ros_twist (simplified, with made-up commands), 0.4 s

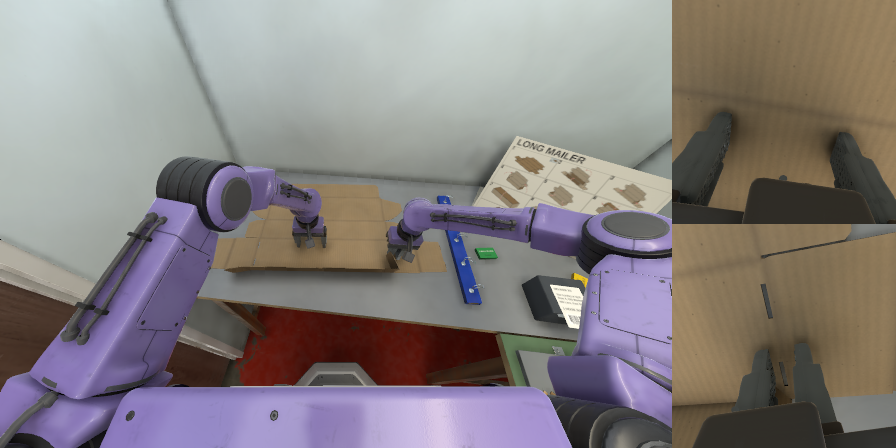R 495 -196 28, -1 12 -99, -2 -99 -12, 18. L 550 85 14, 0 0 -100, -3 -100 0, 79. Base. Head 0 53. Camera 121 -2 686, 61 0 -79, 0 -100 0

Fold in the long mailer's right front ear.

right_twist: {linear: {x: -0.001, y: 0.001, z: 0.001}, angular: {x: 0.00, y: 0.00, z: 0.00}}
right_gripper: {position: 0.020}
left_twist: {linear: {x: 0.000, y: 0.000, z: 0.000}, angular: {x: 0.00, y: 0.00, z: 0.00}}
left_gripper: {position: 0.080}
cmd_vel: {linear: {x: 0.000, y: 0.000}, angular: {z: 0.000}}
head: {pan: 0.00, tilt: 0.00}
